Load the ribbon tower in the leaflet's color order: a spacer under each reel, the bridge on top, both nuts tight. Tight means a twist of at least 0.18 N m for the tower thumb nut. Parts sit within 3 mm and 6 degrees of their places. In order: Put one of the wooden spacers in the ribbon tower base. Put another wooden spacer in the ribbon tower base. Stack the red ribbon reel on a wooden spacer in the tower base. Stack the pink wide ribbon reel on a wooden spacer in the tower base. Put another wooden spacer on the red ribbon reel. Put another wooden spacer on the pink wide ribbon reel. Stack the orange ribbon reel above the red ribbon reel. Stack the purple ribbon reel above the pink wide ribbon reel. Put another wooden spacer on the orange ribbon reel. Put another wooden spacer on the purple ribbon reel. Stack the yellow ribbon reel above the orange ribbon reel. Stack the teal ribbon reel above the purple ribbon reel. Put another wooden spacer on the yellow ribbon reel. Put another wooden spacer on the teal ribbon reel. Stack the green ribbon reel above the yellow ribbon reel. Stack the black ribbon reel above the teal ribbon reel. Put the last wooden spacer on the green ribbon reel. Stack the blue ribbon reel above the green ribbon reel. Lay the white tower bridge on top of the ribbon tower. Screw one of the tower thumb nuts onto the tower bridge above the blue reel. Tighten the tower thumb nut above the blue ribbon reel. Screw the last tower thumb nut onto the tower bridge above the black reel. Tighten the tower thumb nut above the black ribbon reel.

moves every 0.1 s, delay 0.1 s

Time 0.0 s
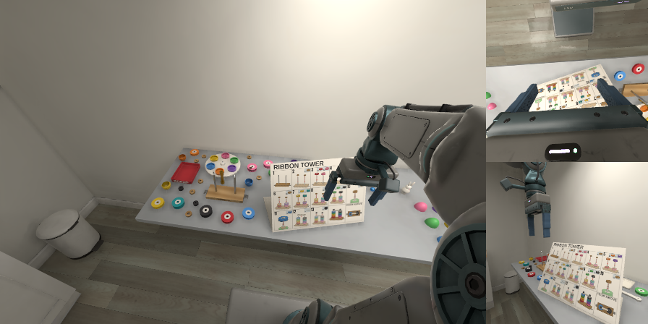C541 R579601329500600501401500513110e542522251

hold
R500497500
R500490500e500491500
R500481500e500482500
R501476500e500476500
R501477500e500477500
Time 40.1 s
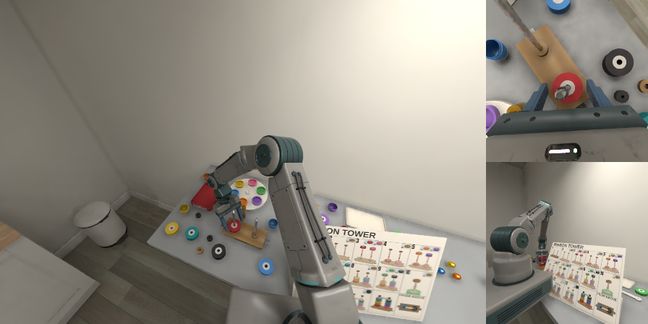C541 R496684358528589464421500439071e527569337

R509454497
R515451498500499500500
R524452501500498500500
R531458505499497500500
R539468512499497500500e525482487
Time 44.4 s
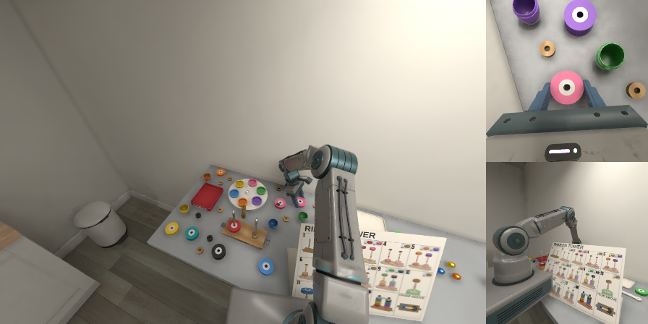C541 R580692395536589473441500419057e568582344

R499492499
R493484495500502500500
R482477488500505500500
R470471481500508500500
R464467476500511499500
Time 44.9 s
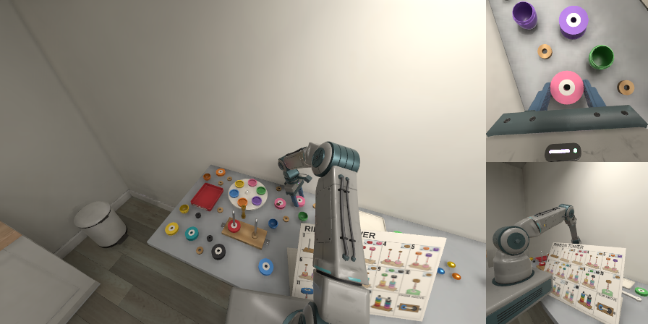C541 R577687393535589472439500421057e566577342

R462466473500513500500e490470485
R462466472499514500500
R462467471499514500500
R461468470499514500500
R460469470499515500500
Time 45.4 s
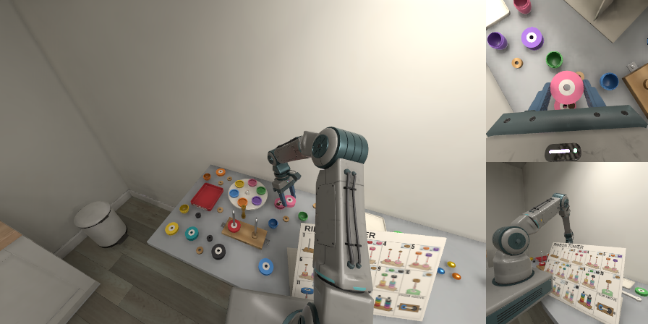C541 R560672381530589467425501434057e560562334

R460470469499515500500
R459471469499514500500
R458473468500514500500
R458476467500513500500
R458481465500512500500
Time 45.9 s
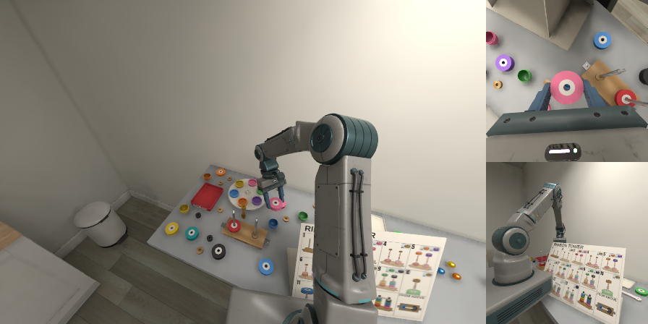C541 R540656366521589460411501454057e553549324

R461488468499510501500
R468498474499506501500
R479505482
R488507489500501500500
R494505495
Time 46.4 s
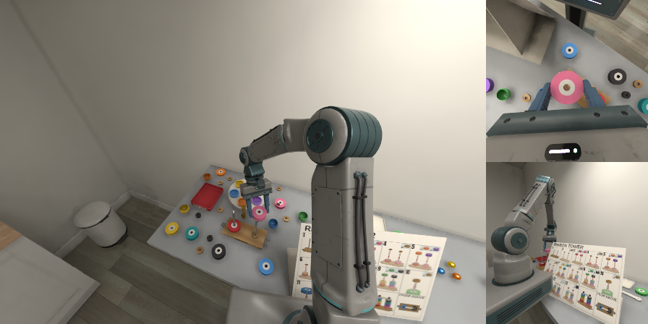C541 R521651351514589457405500469057e547542317

R497503498
hold
hold
hold
R501501500
R501503501
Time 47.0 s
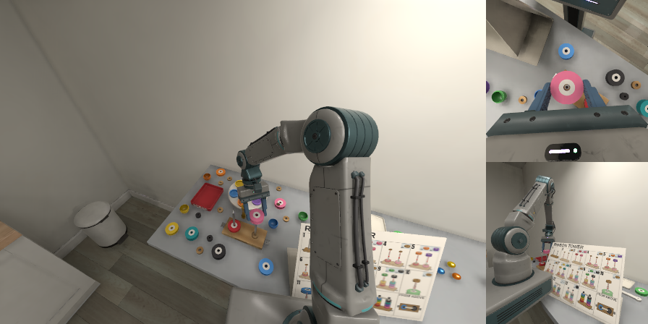C541 R518652348514589457405500470057e546543318

R501505501
R500506501
R500506500
R500505500
R500505500
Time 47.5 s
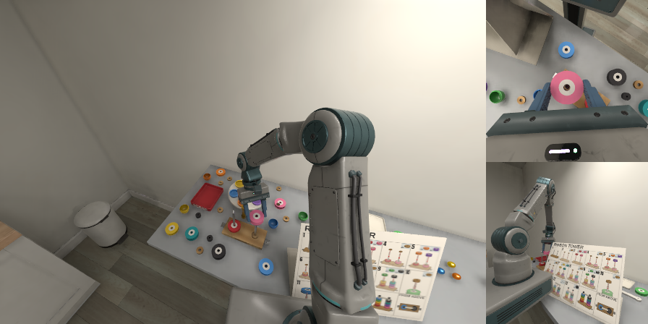C541 R518655349514589457405500470057e546544319

R500505500
R500505500
R501505500
R501505500
R500504500
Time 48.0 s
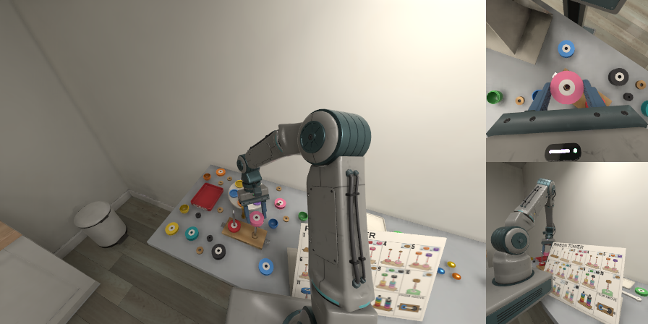C541 R519658349514589457405500470057e546545320

R500504500
R500504500e503503504
hold
R500501500
hold
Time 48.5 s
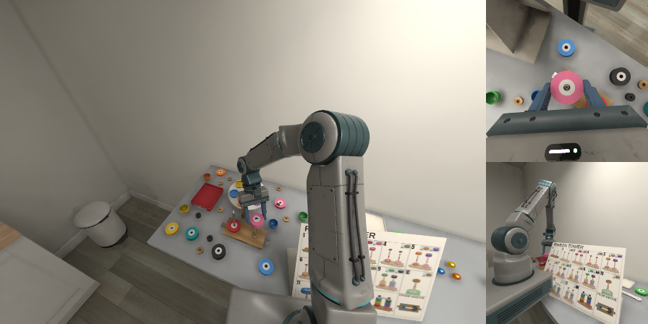C541 R519660349514589457405500470057e547546322

hold
R500507500
R500515500
R500524500
R500529500
R500537499
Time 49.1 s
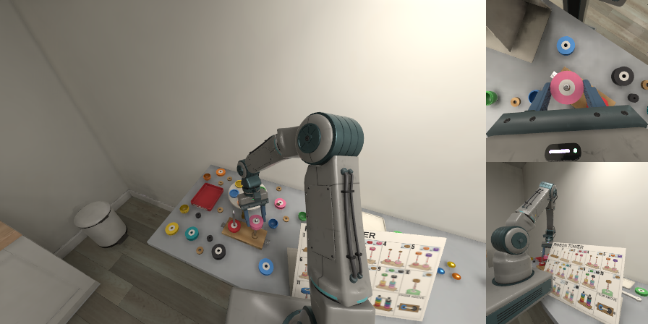C541 R518665349514589457405500470057e546549325

R500541499
R500537500
R500528501
R500519500
R500512499
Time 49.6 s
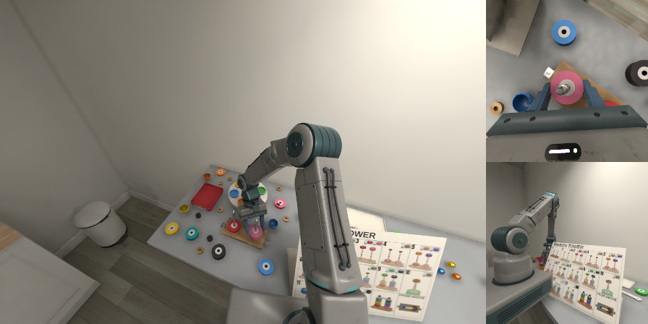C541 R518683349514589457405500470057e544560334

R500505500
hold
hold
hold
R500500500500500500514
R500500500500500500512
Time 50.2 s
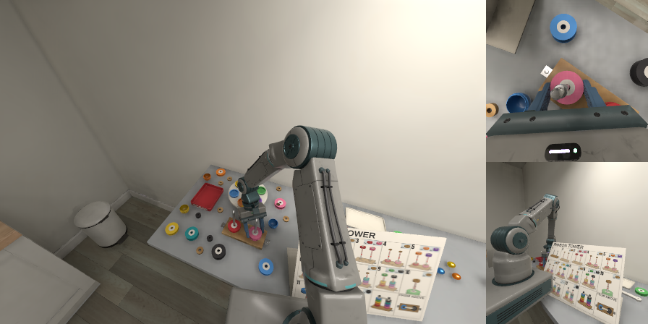C541 R518686349514589457405500470057e543562335

hold
hold
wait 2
R501495499
R501485500
R500472500
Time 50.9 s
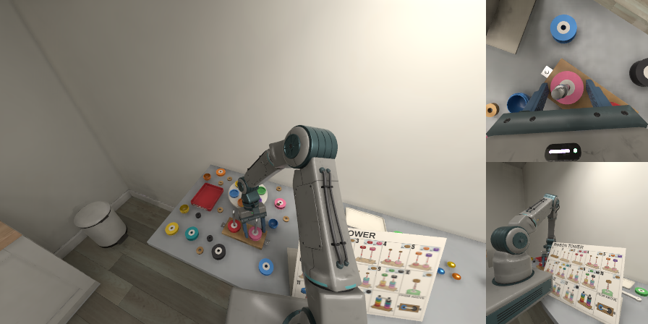C541 R519685349514589457405500470069e544561335

R498461501
R495453504500499500500
R490448508500498500500
R484450514499496500500e498484485
R476456520499494500500e493494494
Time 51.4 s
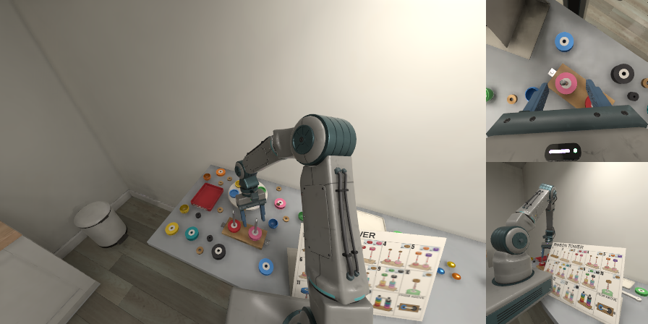C541 R516663351514590458405500468069e544550326

R470467527499491500500e486506504
R463479532500489500500e478517514
R459494535500489500500
R458507536500489500500
R460519535500489500500
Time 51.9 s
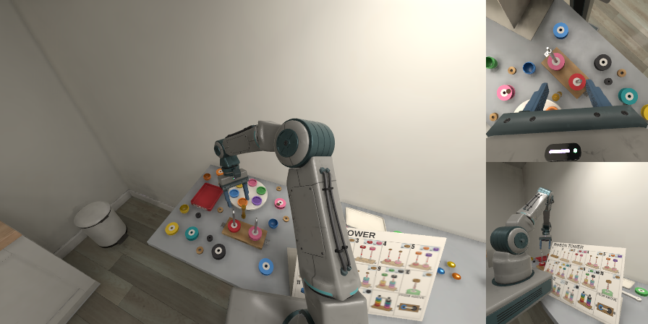C541 R499651366521589460412500453069e537554328

R462528533500489500500
R466536529500491500500
R470542526500492500500
R476545522501494500500
R482546516501496500500
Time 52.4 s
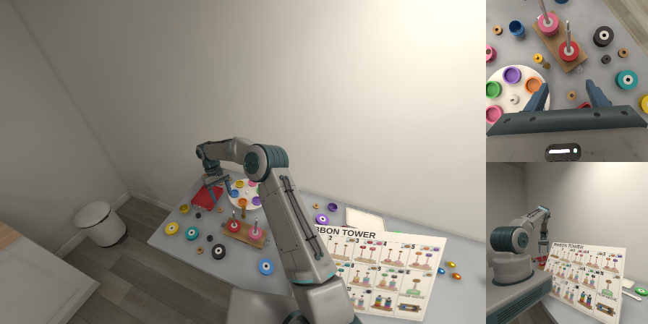C541 R481666380527589463420500440069e520577340

R488540510
R494531505
R498519503
R500509501
R500502500500499500500
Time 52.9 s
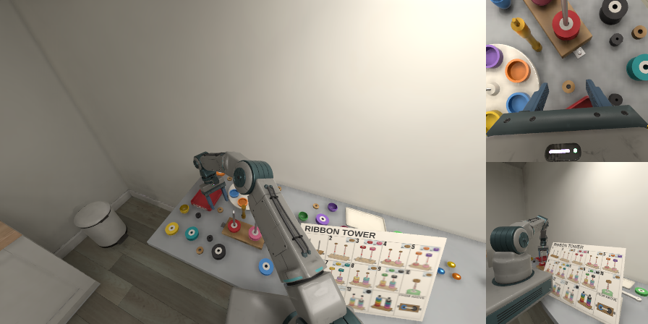C541 R477681384528589464422500438069e512594343

hold
hold
R500509499500500500473
R500517498
R500522498
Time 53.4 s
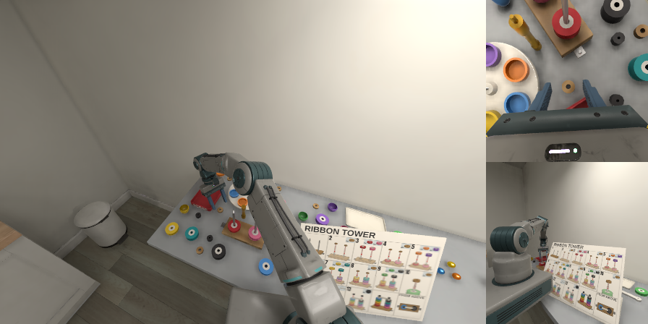C541 R477684384529589465422500437043e512595344

R500519499
R501516499
R501511499
R500506500
hold
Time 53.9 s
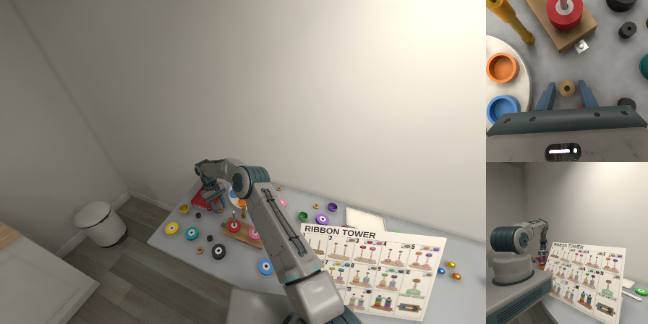C541 R477692383529589465422500437042e511600344

hold
hold
R500500500500500500460
R500500500500500500460
R500500500500500500471
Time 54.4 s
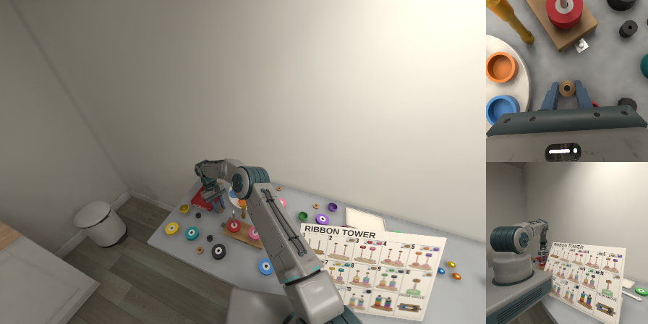C541 R477693384529589465422500437029e511600344

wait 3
R501494499
R501485499
R502473498500501500500
R504463494500502500500e512470497
R508455489500503500500
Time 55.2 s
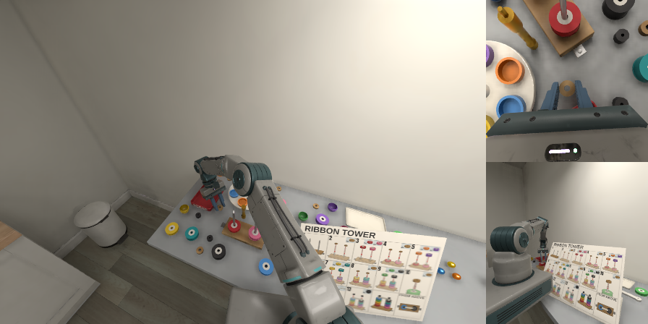C541 R477685383528589465422500438029e512596344

R512451483500505500500
R516452478500507500500
R518455473499508500500
R521459469499508500500
R524463466499508500500
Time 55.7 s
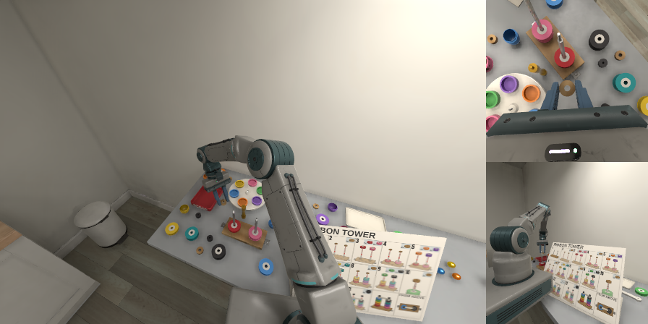C541 R483664374525589463417500445029e522572338

R524472466499507500500
R522483470499506500500
R517494478
R511500487
R506502493
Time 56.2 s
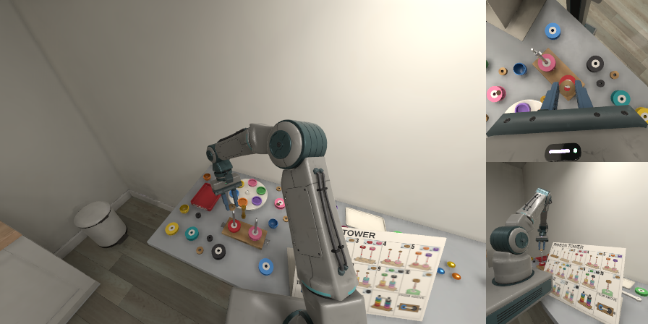C541 R494653359521589460411500454029e533554328

hold
hold
hold
R500501500
R499503500
R499505500
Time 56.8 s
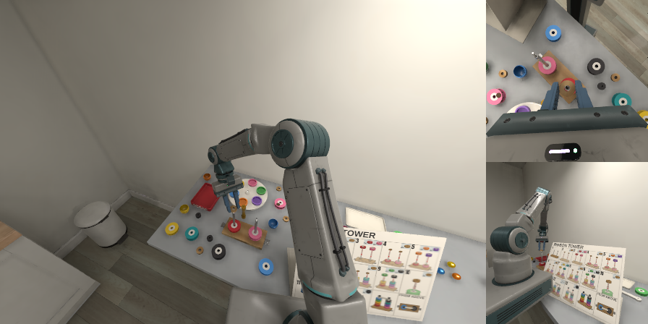C541 R496653358521589460411500454029e534553327

R500505500
R501505500
R501505500
R500506500
R500506500
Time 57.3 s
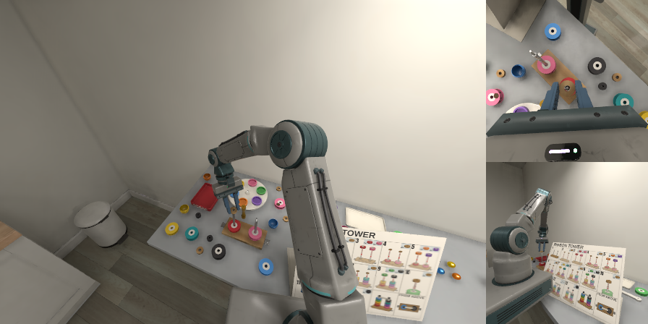C541 R496656358521589459411500454029e533554328

R500505500
R500505500e502503503
R500505500e502503503
R500504500e501503503
R500503500
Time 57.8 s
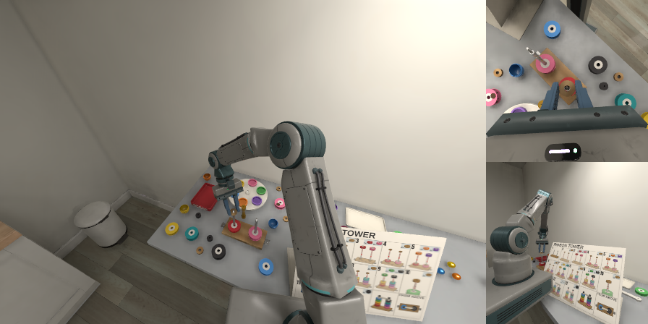C541 R496659358521589460411500454029e534556330

R500503500
R500503500
hold
hold
hold
R500506500
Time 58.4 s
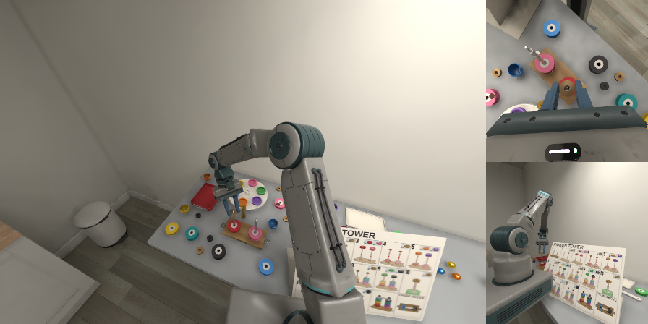C541 R495660358521589460411500454029e534557330

R500513500
R500521500
R500526500
R500532500
R500536500501500500500
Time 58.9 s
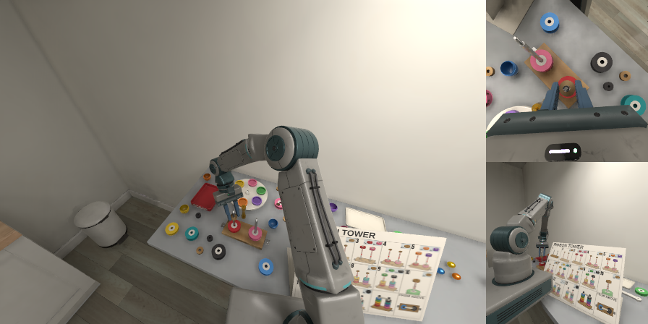C541 R495669358521589459411500454029e532560333

R500532500
R500525499
R500516500
R500511500
hold
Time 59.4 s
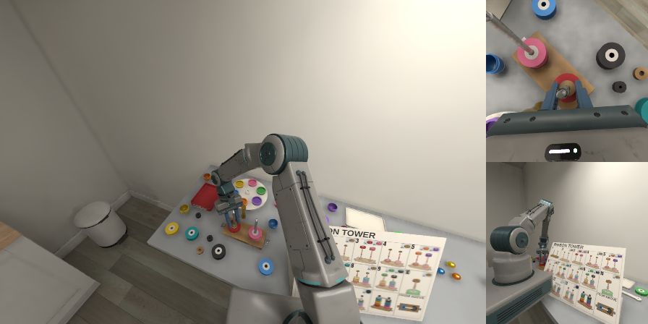C541 R495682358521589460411500454029e530568338

hold
hold
R500501500500501500515
R500501500500500500513
R501501500500500500500
hold
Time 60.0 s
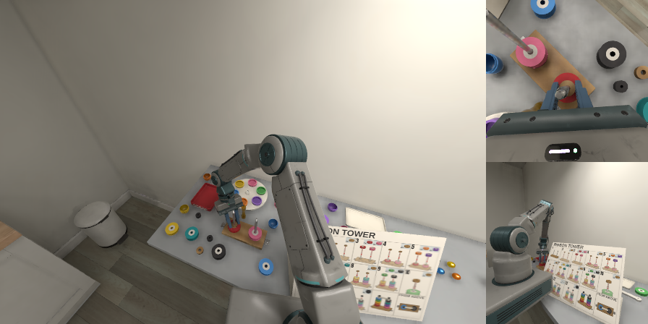C541 R495683358521589460411500454029e529569338

hold
R500500499
hold
hold
R500495500
R500486500
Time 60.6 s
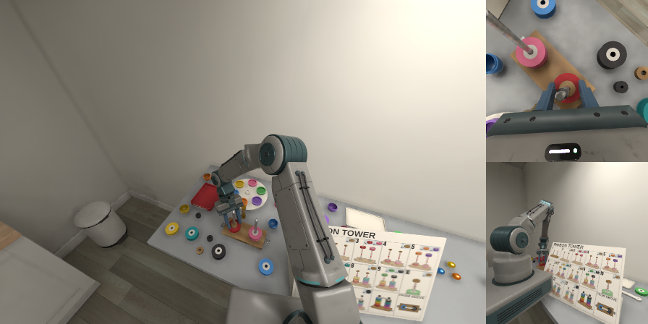C541 R496683358521589460411500454042e529569338

R500473500
R500462499
R502454499e511475484
R504449499
R509447501
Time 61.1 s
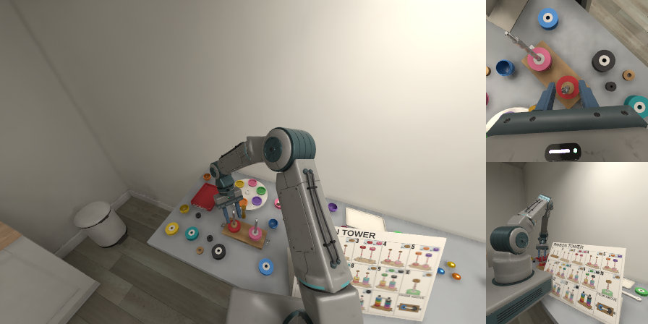C541 R496669357521589460411500454042e532560333

R514449502
R521457503
R528468505
R536483508499499500500
R543497510
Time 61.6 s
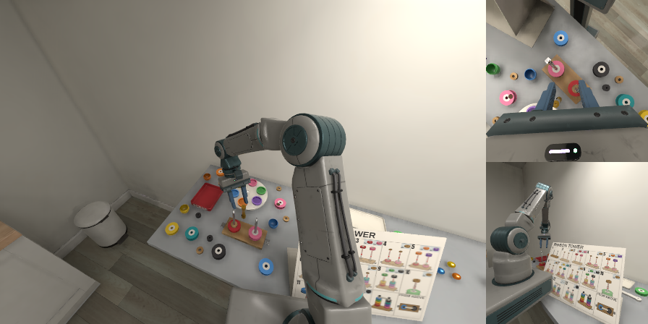C541 R502647358521589460411500454042e539548323

R547510511
R548519511
R545526510500499500500
R544531511
R541534510
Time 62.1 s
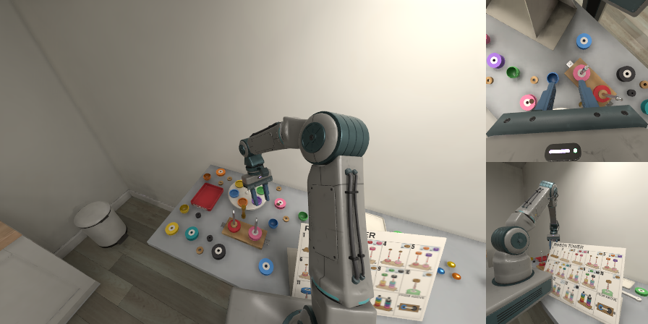C541 R527651364521589460412500453042e549548324

R540536510e519518516
R539537509e519520516
R538538509e518522516
R535538508e516522515
R530536508
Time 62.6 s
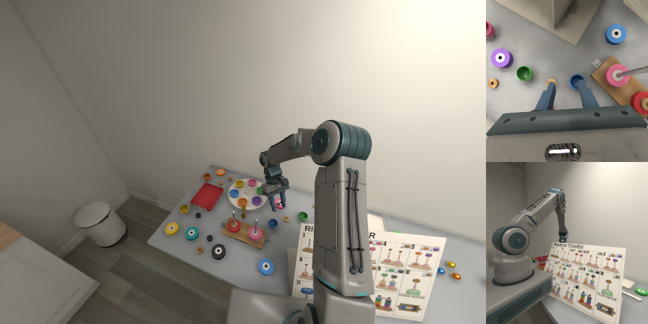C541 R547669369521589460412500453042e558557332

R524529506
R516520504
R509511501
hold
hold
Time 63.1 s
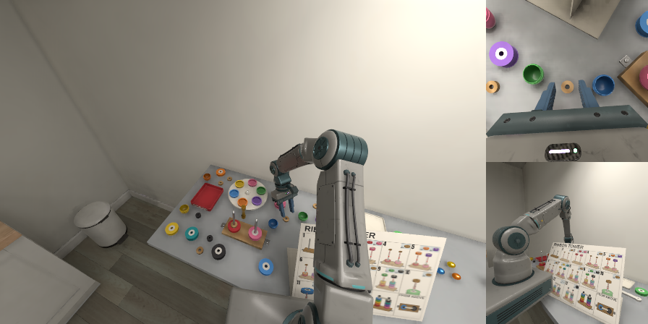C541 R558682371521589460412500453042e563566337

R500499500500499500500
R500500500
hold
R499501500
R500508500
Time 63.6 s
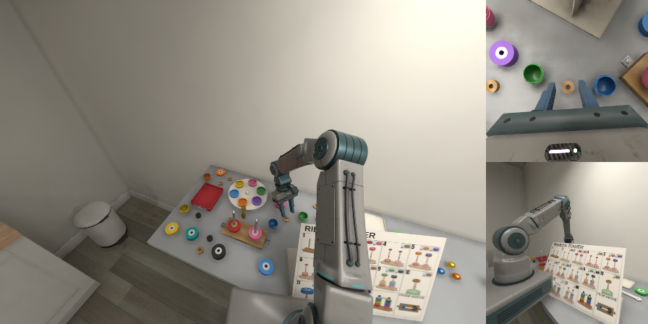C541 R558682371522589460412500452042e563566337

R500517499
R500522499
R500521499
R500516499
R500511500
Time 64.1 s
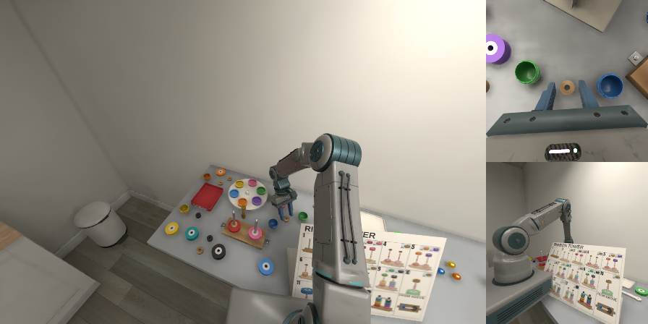C541 R558689371522589460412500452042e563571340

R500505500
R500502500
hold
hold
R500500500500500500460
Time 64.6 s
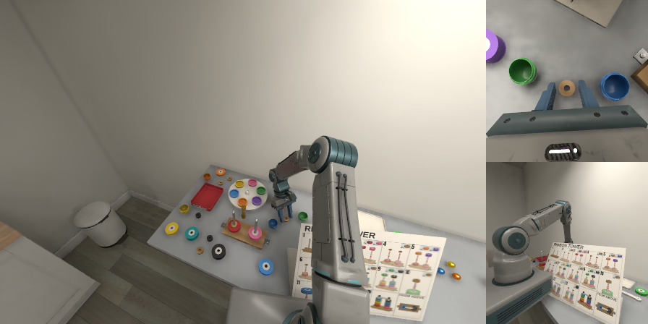C541 R558693371522589460412500452042e562573341

R500500500500500500460
R500500500500500500460
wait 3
R500496499
R499490499
R495479497500501500500
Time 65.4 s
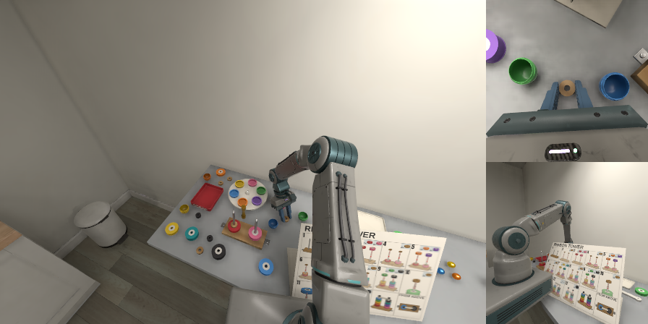C541 R558693371522589460412500452029e562573341

R487468494500502500500
R479460490500503500500
R473456486500504500500
R470456483500505500500e491470478
R468457482499506500500e491471478
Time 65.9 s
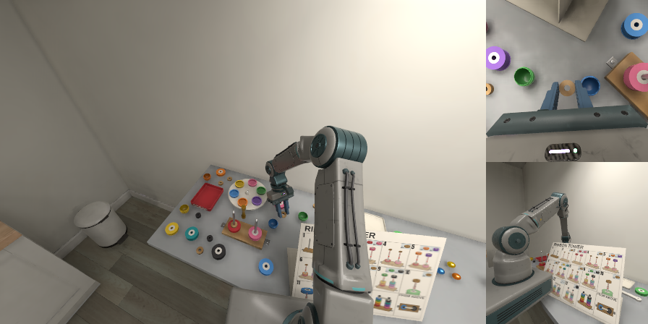C541 R550677367520589460411500455029e559560334

R466460480499506500500e489474478
R464461479499506500500e487475478
R462465477500506500500
R460470476500506500500
R463480477499505500500
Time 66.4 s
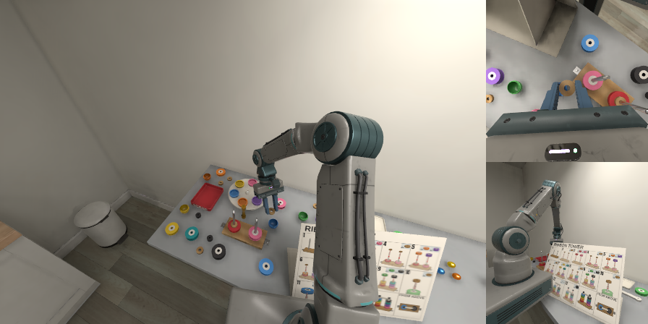C541 R533656357516589458406500465029e553547322

R470492482499504500500
R480502487
R488506492
R493505496
R497503498
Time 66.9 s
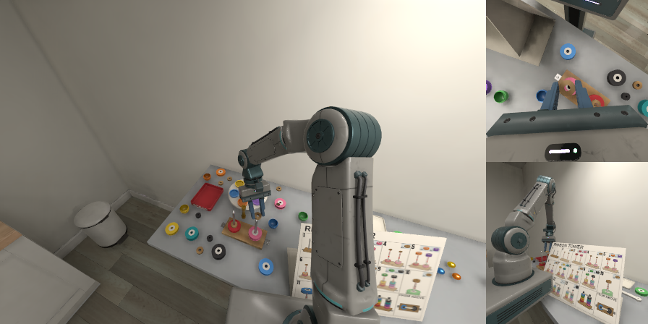C541 R520652349514589457405500470029e548543318

hold
hold
hold
R501501501
R501503501
R501505501
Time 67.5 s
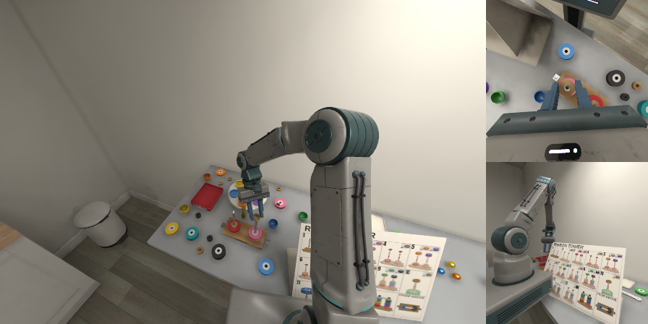C541 R519653348514589457405500470029e548543318

R501506500
R500506500
R500505500
R500505500
R500505500
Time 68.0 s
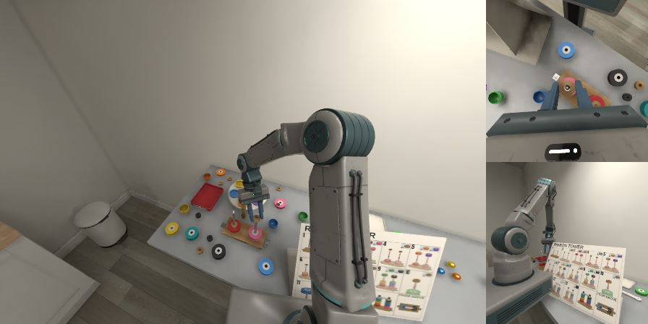C541 R519656348514589457405500470029e547545320

R500505500
R500505500
R500505500
R500505500
R500504500
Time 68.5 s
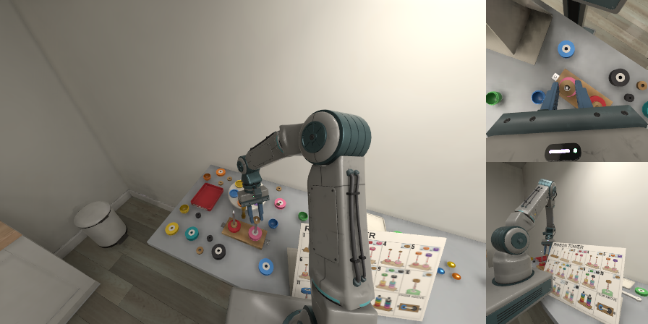C541 R519659348514589457405500470029e547546321

R500503500
R500502500
hold
hold
R501500500
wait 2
